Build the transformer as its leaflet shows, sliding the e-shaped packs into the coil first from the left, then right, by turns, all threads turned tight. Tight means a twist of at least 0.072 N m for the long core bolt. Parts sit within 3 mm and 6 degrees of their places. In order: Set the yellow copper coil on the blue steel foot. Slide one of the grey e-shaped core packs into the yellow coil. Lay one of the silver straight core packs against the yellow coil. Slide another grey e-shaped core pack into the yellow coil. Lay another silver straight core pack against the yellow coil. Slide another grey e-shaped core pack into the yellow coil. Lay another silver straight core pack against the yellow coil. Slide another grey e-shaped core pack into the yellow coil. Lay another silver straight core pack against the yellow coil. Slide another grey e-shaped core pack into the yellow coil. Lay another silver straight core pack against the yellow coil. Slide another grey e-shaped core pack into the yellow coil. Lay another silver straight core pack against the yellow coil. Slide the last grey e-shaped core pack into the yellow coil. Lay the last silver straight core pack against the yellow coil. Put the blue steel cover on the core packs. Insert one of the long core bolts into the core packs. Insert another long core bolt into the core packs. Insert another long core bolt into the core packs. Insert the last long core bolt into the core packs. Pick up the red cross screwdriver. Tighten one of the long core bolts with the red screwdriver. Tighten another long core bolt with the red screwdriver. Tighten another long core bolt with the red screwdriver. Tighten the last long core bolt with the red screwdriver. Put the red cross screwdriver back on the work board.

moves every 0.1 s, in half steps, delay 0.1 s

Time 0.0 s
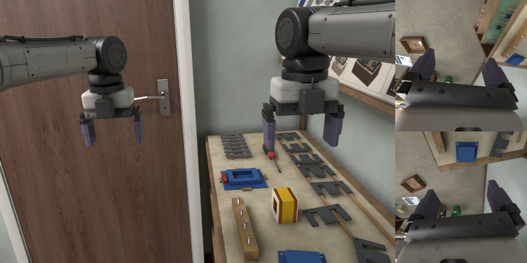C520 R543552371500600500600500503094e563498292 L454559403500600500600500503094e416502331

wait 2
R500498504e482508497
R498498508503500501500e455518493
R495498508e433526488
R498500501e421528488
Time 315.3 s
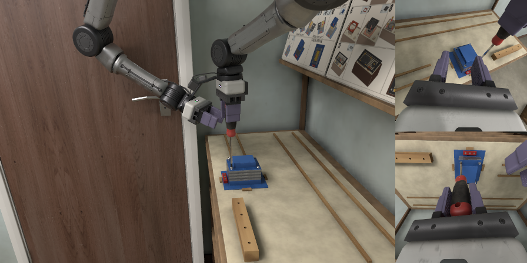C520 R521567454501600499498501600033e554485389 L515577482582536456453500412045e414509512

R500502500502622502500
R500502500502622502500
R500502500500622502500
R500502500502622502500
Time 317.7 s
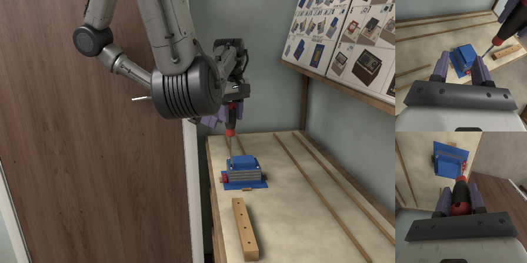C520 R521567454500600500411500454033e497526376 L515577482582536456453500412045e414509512

R500496502500434502500
R500496502500400502500e569484484
R500498500500384500500
R500500498502382500500
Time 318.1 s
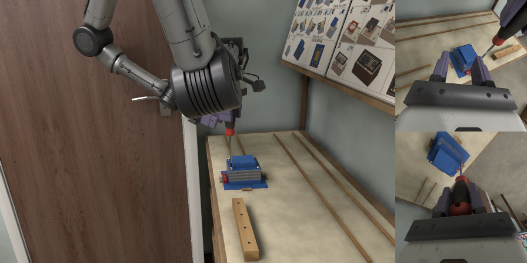C520 R521566454500600500455500411033e509523373 L515577482582536456453500412045e414509513

R500500500502382500500e578470491
R500498500500382500500
R500498502500382500500
R500500502500382500500
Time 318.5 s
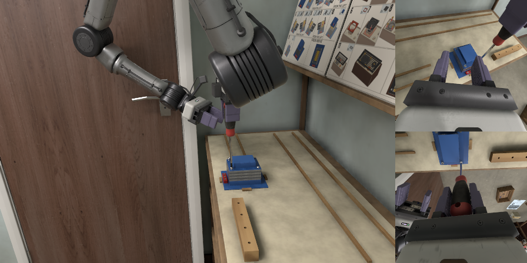C520 R521566454500600500538500407033e524517372 L515577482582536456453500412045e414509513

R502500500500382500500e567456510
R502500500500382500500
R500498500500382500500
R498500500500382500500
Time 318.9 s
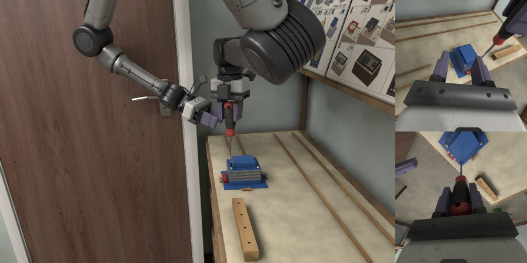C520 R521566454500600500595500468033e537508375 L515577482582536456453500412045e414509512

R500498502500382500500
R500498502500382500500e549448527
R500498502500382500500
R500500500500382500500
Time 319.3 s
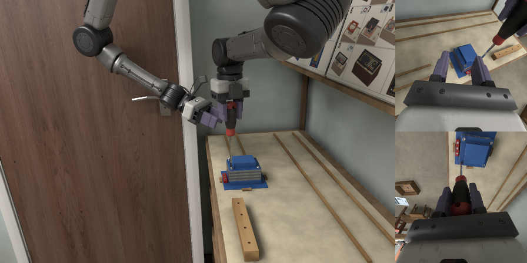C520 R521566454500600500586500551033e547498380 L515577482582536456453500412045e414509512

R500500500500382500500
R500500500500382500500
R500500500500382500500
R500498500500382500500e527448538
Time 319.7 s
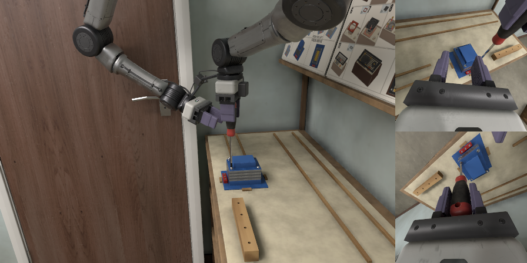C520 R521566454500600500518500598033e553488386 L515577482582536456453500412045e414509512

R498498500500382500500
R498500500500390500500
R500504500500430500500
R500506500500480500500
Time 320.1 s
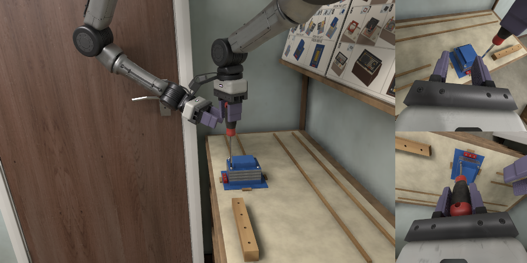C520 R521566454500600500448500586033e556479393 L515577482582536456453500412045e414509513

R498504500500544500500
R500502500500594500500
R500502500502618500500e481548463
R500502500502622502500
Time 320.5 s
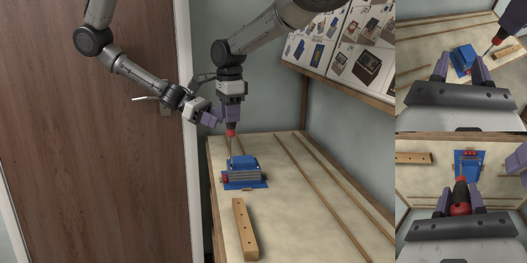C520 R521567454501600500499500600033e554486388 L515577482582536456453500412045e414509513

R500502500502622502500
R500502500500624502500
R500502500500622502500
R500502500502622502500e464548471
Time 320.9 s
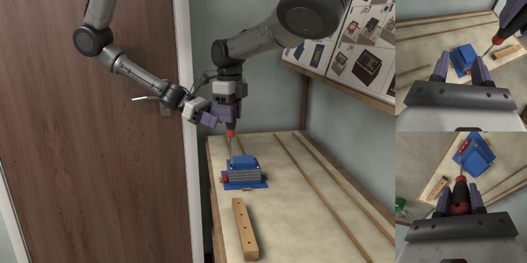C520 R521567454500600500576500565033e548496381 L515577482582536456453500412045e414509513

R500502500502622500500
R500502500502620500500
R500502500500622502500
R500502500502622502500
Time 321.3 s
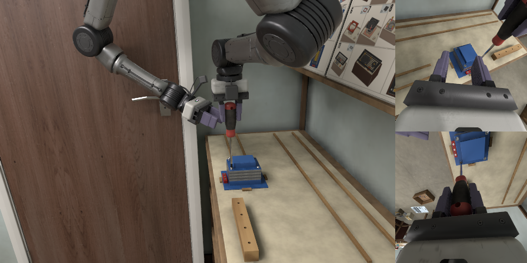C520 R521567454500600500598499482033e538506376 L515577482582536456453500412045e414509513

R500502500502620502500e446544482
R500502500502620500500
R500502500500620502500
R500502500500622500500
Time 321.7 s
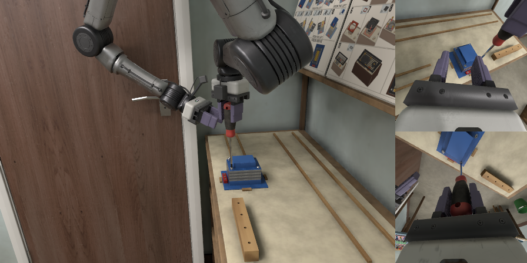C520 R521567454500600500550500413033e526516373 L515577482582536456453500412045e414509513

R498502500502622500500e432536496
R498502500502620500500
R500502502502620502500
R500502502500620502500e421526513
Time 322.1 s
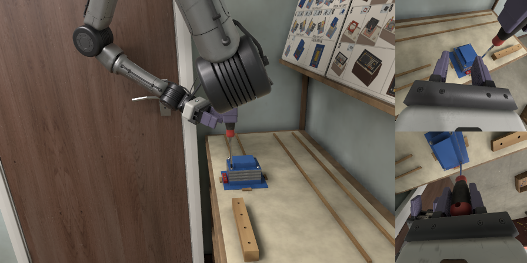C520 R521567454500600500465500406033e511523373 L515577482582536456453500412045e414509513

R500502502500620500500
R500502500502612500500
R500502500502574500500e452510511
R500502500
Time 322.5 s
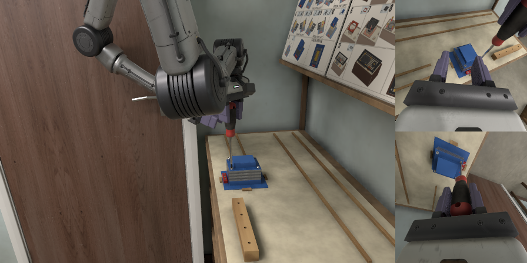C520 R521567454501600500411500455033e496526376 L515577482582536456453500412045e414509513

hold
hold
R498498502500486500500
R500496502500470500500
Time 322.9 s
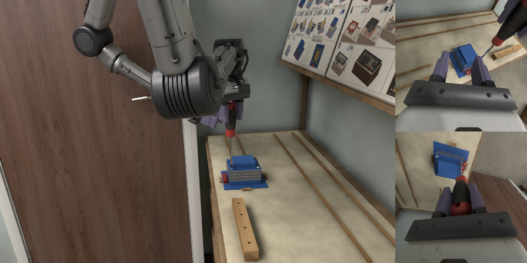C520 R521567454500600500411500454033e497526376 L515577482582536456453500412045e414509512

R500494502500434502500
R500496502500402502500e569482484
R500498500500384500500
R502500498500382500500
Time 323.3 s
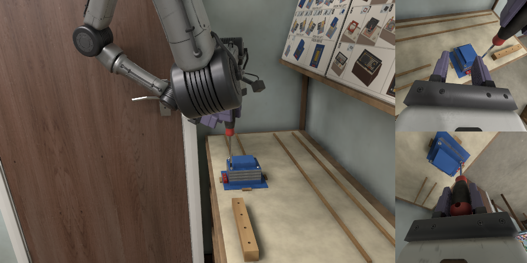C520 R521566454500600500455500411033e509523373 L515577482582536456453500412045e414509512

R500500500500382502500e578470491
R500500500500382502500
R500500500500382500500
R500498502502382500500
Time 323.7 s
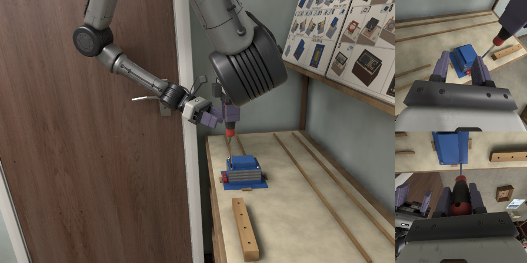C520 R521566454500600500538500407033e524517372 L515577482582536456453500412045e414509512

R500498500500382500500e568458508
R500500500500382500500
R502500500500382500500
R500498500500382502500
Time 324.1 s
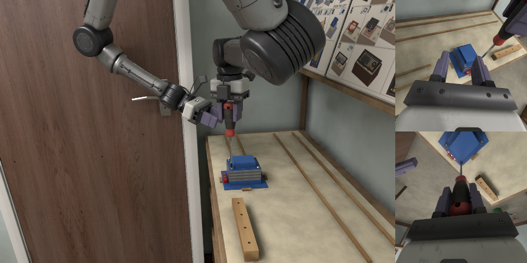C520 R521566454500600500595500468033e537508375 L515577482582536456453500412045e414509513

R500498500500382500500e551450523
R500498502500382500500
R500500502500382500500
R500500500500382500500
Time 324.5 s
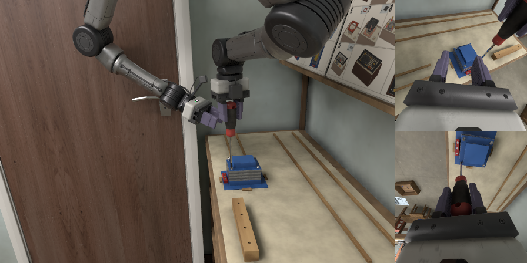C520 R521566454500600500586500551033e546498380 L515577482582536456453500412045e414509512

R500500500500382500500
R500498500500382500500e533448535
R500498502500382500500
R500498500500382500500
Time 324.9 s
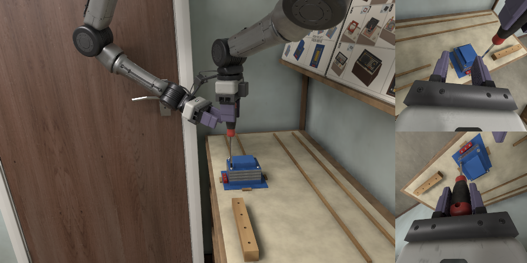C520 R521566454500600500519500598033e553487386 L515577482582536456453500412045e414509512

R498500500500382500500
R500500500500390500500
R500502500500430500500
R500506500500480500500
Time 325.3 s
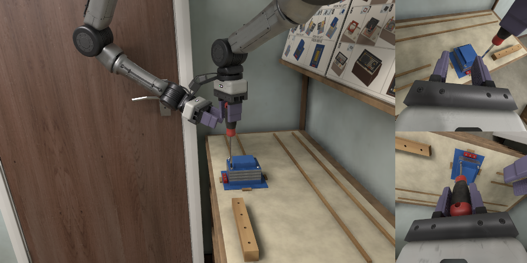C520 R521567454500600500449500586033e556479393 L515577482582536456453500412045e414509512

R500506500500544500500
R500502500500592500500e488536472
R500502500502618500500
R500502500502622502500
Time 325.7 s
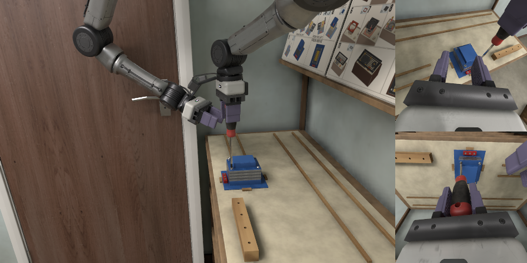C520 R521567454500600500499500600033e554485388 L515577482582536456453500412045e414509512

R500502500502622502500
R500502500500622502500
R500502502500622502500e466548469
R500502500502622502500
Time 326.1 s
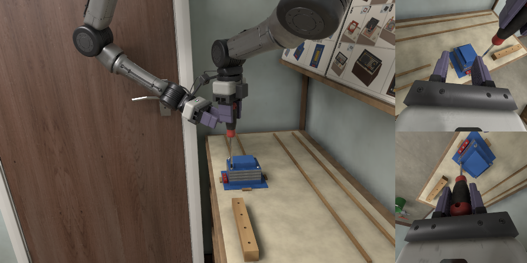C520 R521567454500600500576500565033e548496381 L515577482582536456453500412045e414509513

R500502500502622500500
R498502500502622500500
R500502500500622502500e452548479
R500502500502620502500
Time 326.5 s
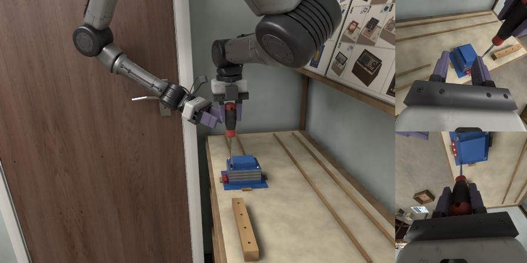C520 R521567454501600500598499482033e538506376 L515577482582536456453500412045e414509512

R500502500502620502500
R498502500502622500500
R500502500502622502500e437540489
R500502500502622502500
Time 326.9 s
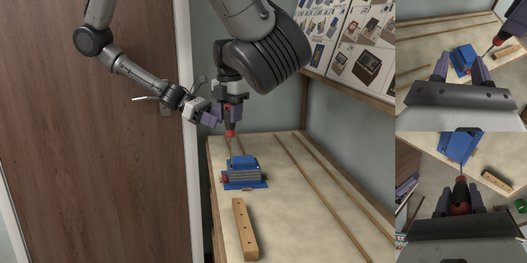C520 R521567454501600500550500413033e526516373 L515577482582536456453500412045e414509513

R500502502502620502500
R498502502500620500500e429534504
R500502502500620500500
R500502500502622502500
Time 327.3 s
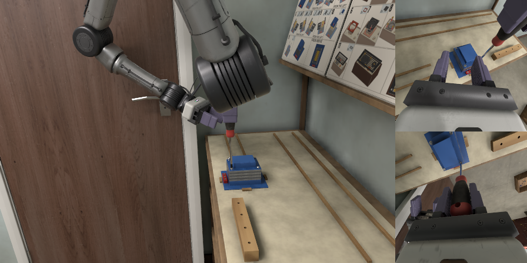C520 R521567454500600499465500406033e511523373 L515577482582536456453500412045e414509513

R500502500502622500500e419522513
R498502500502612500500
R500502500500572502500
hold
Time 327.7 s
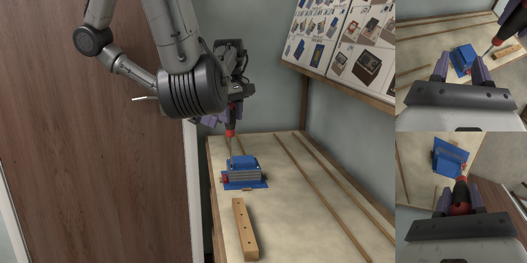C520 R521567454500600500411500455033e496526376 L515577482582536456453500412045e414509512

R500502500500504502500
hold
R498502502500496500500
R498498502500486500500
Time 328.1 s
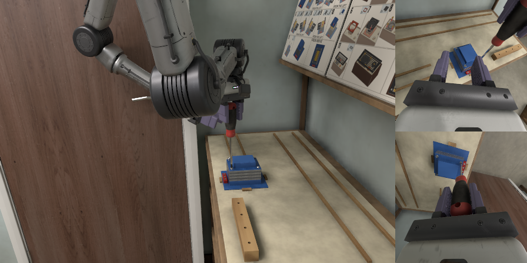C520 R521567454500600500410500456033e496526376 L515577482582536456453500412045e414509512

R498496502500470500500
R500494502500434500500e550490487
R500496502500402502500
R502498500500384502500
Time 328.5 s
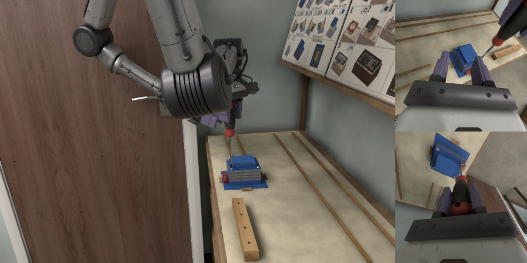C520 R521566454500600500437500423033e505524374 L515577482582536456453500412045e414509512

R500500498500382502500e581474485
R500500500502382500500
R502500500500382500500
R500498500500382500500e572462502
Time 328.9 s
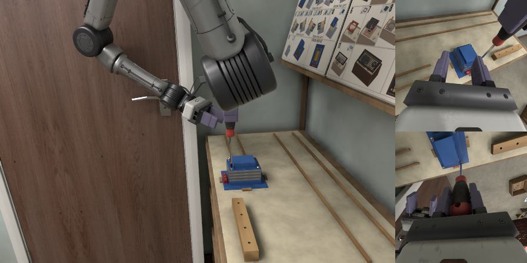C520 R521567454500600500517500401033e520519372 L515577482582536456453500412045e414509513

R500498500500382502500
R502498500500382502500
R500500500500382500500
R500500502500382500500e558454516
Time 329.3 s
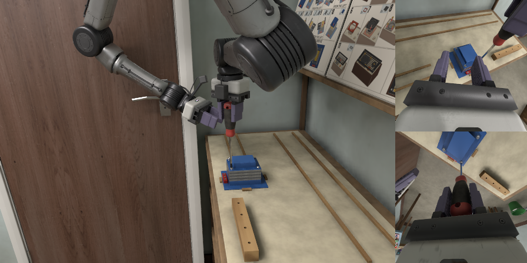C520 R521567454500600500586500449033e534510374 L515577482582536456453500412045e414509513

R500500500500382500500
R500498500500382500500
R498498502500382500500
R500498502500382500500e544448529
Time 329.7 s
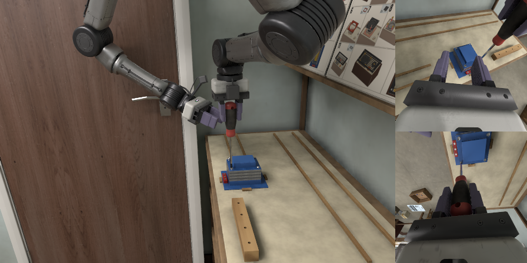C520 R521566454500600500595500531033e544501378 L515577482582536456453500412045e414509512

R500500500500382502500
R500500500500382500500
R500500500500382500500
R498498500500382500500
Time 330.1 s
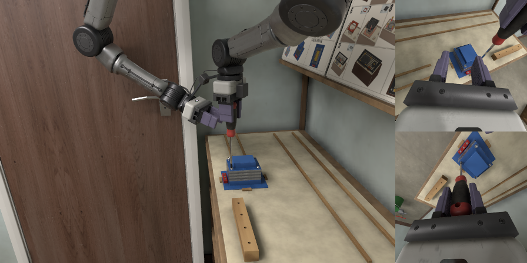C520 R521567454500600500539500592033e552490385 L515577482582536456453500412045e414509512

R500498500500382500500
R500498502500382500500e523446540
R500500500500390500500
R500504500500430500500
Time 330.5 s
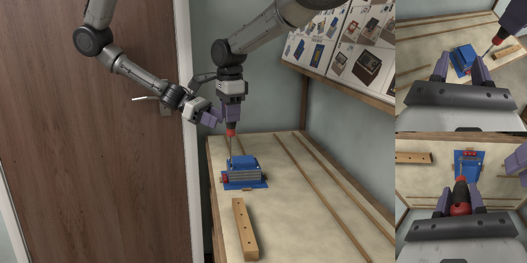C520 R521567454500600500458500591033e556480392 L515577482582536456453500412045e414509512

R500506500500480502500
R500504500500544502500
R498502500500594500500
R498502500502618500500
